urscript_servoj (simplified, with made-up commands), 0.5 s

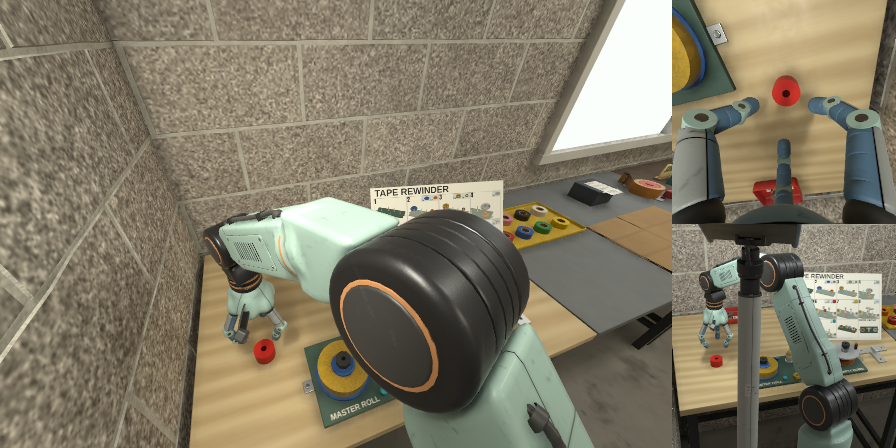R joints -40 29 82 -8 62 -19, 416 351 89, 0 -1 -100, 47 88 -1, 64, tips 0 -40 146, 34 20 146, -35 20 146. Torso joints 185. Base. Camera 65 205 619, 81 -5 -58, -6 -100 0
servoj([-0.6987, 0.4976, 1.4343, -0.1392, 1.0769, -0.3256])
rq_move(140)
set_thumb([0.000, -0.040, 0.146])
set_index([0.034, 0.020, 0.146])
set_middle([-0.035, 0.020, 0.146])
set_torso([0.185])
set_base([0.000, 0.000, 0.0000])

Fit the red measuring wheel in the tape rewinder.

servoj([-0.6945, 0.5242, 1.4642, -0.1433, 1.0189, -0.3269])
rq_move(139)
set_index([0.035, 0.021, 0.146])
